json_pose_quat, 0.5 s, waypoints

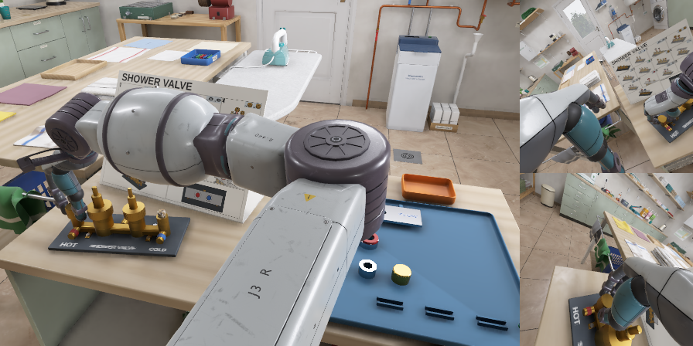R 729 191 67, 1 0 -100, 54 84 0, 21, tips 21 34 153, 34 77 155, 8 75 154. L 674 348 314, 0 0 -100, -100 0 0, 119, tips 21 14 152, 30 -130 154, 6 -130 154. Camera 165 -341 547, 84 19 -51, 22 -98 -1
{"right": {"position": [0.729, 0.191, 0.067], "rotation": [0.003, 0.282, 0.960, 0.001], "gripper": 0.021, "thumb": [0.021, 0.034, 0.153], "index": [0.034, 0.077, 0.155], "middle": [0.008, 0.075, 0.154]}, "left": {"position": [0.674, 0.348, 0.314], "rotation": [0.000, 0.707, -0.707, 0.000], "gripper": 0.119, "thumb": [0.021, 0.014, 0.152], "index": [0.030, -0.130, 0.154], "middle": [0.006, -0.130, 0.154]}}

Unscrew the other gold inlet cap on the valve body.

{"right": {"position": [0.728, 0.192, 0.067], "rotation": [0.003, 0.332, 0.943, -0.001], "gripper": 0.026, "thumb": [0.021, 0.031, 0.153], "index": [0.034, 0.080, 0.155], "middle": [0.009, 0.076, 0.154]}, "left": {"position": [0.673, 0.349, 0.314]}}
